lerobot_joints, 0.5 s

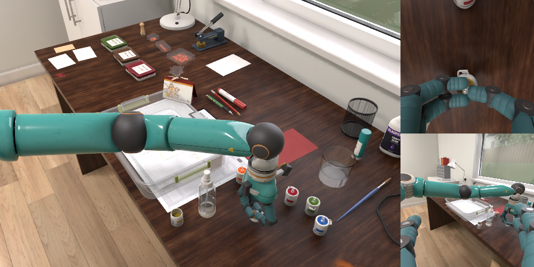R joints 69 51 3 114 125 -68 51, 448 -73 294, -9 99 -7, 99 10 11, 126, tips 0 -75 146, 12 74 147, -12 74 147. L joints 101 49 -36 47 -119 103 -37, 690 323 27, 1 0 -100, 64 -77 0, 0, tips 0 9 129, 12 -7 130, -12 -4 129. Torso joints 306. Camera 674 -216 724, -16 75 -64, 98 20 -1
{"right_j1.pos": 69.0, "right_j2.pos": 51.2, "right_j3.pos": 2.8, "right_j4.pos": 114.1, "right_j5.pos": 124.9, "right_j6.pos": -68.0, "right_j7.pos": 50.7, "right_grip.pos": 100, "right_thumb_x.pos": 0.0, "right_thumb_y.pos": -74.9, "right_thumb_z.pos": 145.6, "right_index_x.pos": 11.5, "right_index_y.pos": 73.6, "right_index_z.pos": 146.7, "right_middle_x.pos": -11.5, "right_middle_y.pos": 73.6, "right_middle_z.pos": 146.7, "left_j1.pos": 101.2, "left_j2.pos": 49.2, "left_j3.pos": -35.9, "left_j4.pos": 46.7, "left_j5.pos": -118.9, "left_j6.pos": 102.7, "left_j7.pos": -37.3, "left_grip.pos": 0, "left_thumb_x.pos": 0.0, "left_thumb_y.pos": 8.6, "left_thumb_z.pos": 128.6, "left_index_x.pos": 11.5, "left_index_y.pos": -6.7, "left_index_z.pos": 130.2, "left_middle_x.pos": -11.5, "left_middle_y.pos": -4.4, "left_middle_z.pos": 129.4, "t1.pos": 305.9}

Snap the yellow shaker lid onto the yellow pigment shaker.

{"right_j1.pos": 69.1, "right_j2.pos": 51.2, "right_j3.pos": 2.8, "right_j4.pos": 114.1, "right_j5.pos": 124.9, "right_j6.pos": -68.0, "right_j7.pos": 50.9, "right_grip.pos": 100, "right_thumb_x.pos": 0.0, "right_thumb_y.pos": -74.9, "right_thumb_z.pos": 145.6, "right_index_x.pos": 11.5, "right_index_y.pos": 73.6, "right_index_z.pos": 146.8, "right_middle_x.pos": -11.5, "right_middle_y.pos": 73.6, "right_middle_z.pos": 146.8, "left_j1.pos": 105.0, "left_j2.pos": 49.5, "left_j3.pos": -34.1, "left_j4.pos": 46.0, "left_j5.pos": -120.1, "left_j6.pos": 107.3, "left_j7.pos": -37.7, "left_grip.pos": 0, "left_thumb_x.pos": 0.0, "left_thumb_y.pos": 7.2, "left_thumb_z.pos": 128.0, "left_index_x.pos": 11.5, "left_index_y.pos": -3.3, "left_index_z.pos": 129.4, "left_middle_x.pos": -11.5, "left_middle_y.pos": -4.2, "left_middle_z.pos": 129.5, "t1.pos": 305.0}
